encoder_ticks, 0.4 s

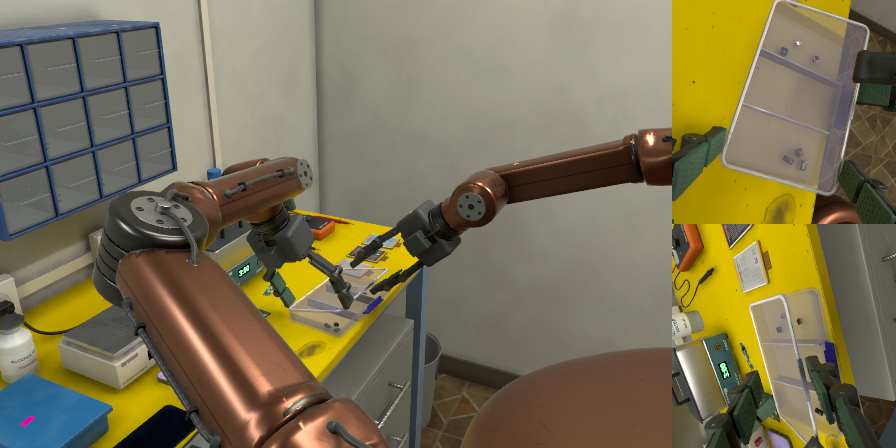R joints 122 52 -112 81 -61 22 -91, 826 6 84, 54 49 -68, -50 -47 -73, 50. L joints 115 52 -95 72 128 -65 -8, 810 116 52, 6 -41 -91, -71 -66 26, 118. Torso joints 161. Camera -134 358 620, 88 -26 -39, -29 -96 -1
3438,2644,769,2966,1348,2300,1018,50,3362,2642,965,2866,3507,1313,1952,118,161

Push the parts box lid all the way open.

3417,2616,774,2932,1362,2281,1000,50,3360,2642,967,2864,3510,1313,1950,115,161
